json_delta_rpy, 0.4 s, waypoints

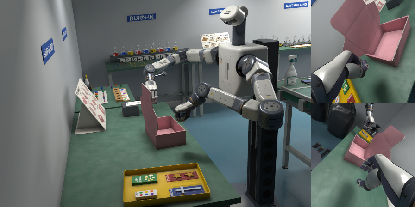R 496 -256 942, 2 18 -98, 9 98 18, 36, tips 15 22 124, 21 72 125, 4 72 125, -12 73 122, -27 75 109. L 448 204 954, 14 1 -99, -84 54 -11, 0, tips 35 -65 102, 20 -42 63, 5 -40 64, -10 -37 59, -22 -37 54. Base. Camera 815 1592 1544, -16 -94 -31, -98 19 -7

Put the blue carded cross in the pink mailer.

{"right": {"position": {"x": 0.5, "y": 0.3, "z": -0.7}, "rotation": {"roll": -0.1, "pitch": 0.0, "yaw": 0.1}, "thumb": {"thumb_x": 0.1, "thumb_y": -0.2, "thumb_z": 0.0}, "index": {"index_x": -0.1, "index_y": -0.5, "index_z": -0.1}, "ring": {"ring_x": 0.0, "ring_y": 0.9, "ring_z": 0.0}, "little": {"little_x": -0.1, "little_y": -0.1, "little_z": 0.0}}, "left": {"position": {"x": 17.0, "y": 92.3, "z": -7.6}, "rotation": {"roll": -3.5, "pitch": 5.1, "yaw": 28.7}, "thumb": {"thumb_x": -0.2, "thumb_y": -0.3, "thumb_z": 0.0}, "index": {"index_x": 0.0, "index_y": 0.1, "index_z": 0.0}, "middle": {"middle_x": 0.0, "middle_y": 0.0, "middle_z": -0.1}, "ring": {"ring_x": 0.0, "ring_y": -0.1, "ring_z": -0.1}, "little": {"little_x": 0.2, "little_y": -0.2, "little_z": 0.4}}, "base": {"forward": 0.0, "left": 0.1, "turn_left": 0.0}}
